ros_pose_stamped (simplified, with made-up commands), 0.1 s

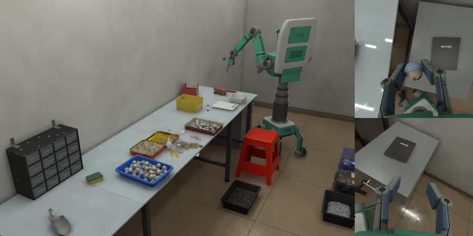R 436 26 269, 40 67 -62, 85 -53 -3, 51. L 417 476 344, 13 30 -95, 86 -50 -4, 29. Base. Camera -2799 2421 1346, 85 -35 -39, -39 -92 -1
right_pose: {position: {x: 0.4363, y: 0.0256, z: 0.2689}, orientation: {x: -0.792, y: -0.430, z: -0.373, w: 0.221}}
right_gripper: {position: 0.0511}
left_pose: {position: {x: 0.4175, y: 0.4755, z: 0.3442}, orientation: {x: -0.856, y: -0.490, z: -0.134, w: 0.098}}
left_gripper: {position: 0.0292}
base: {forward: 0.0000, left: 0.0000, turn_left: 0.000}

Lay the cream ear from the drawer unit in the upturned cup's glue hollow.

right_pose: {position: {x: 0.4247, y: 0.0661, z: 0.2324}, orientation: {x: -0.757, y: -0.464, z: -0.379, w: 0.262}}
right_gripper: {position: 0.0361}
left_pose: {position: {x: 0.4031, y: 0.5325, z: 0.3424}, orientation: {x: -0.856, y: -0.490, z: -0.136, w: 0.094}}
left_gripper: {position: 0.0245}
base: {forward: 0.0000, left: -0.0001, turn_left: 0.000}
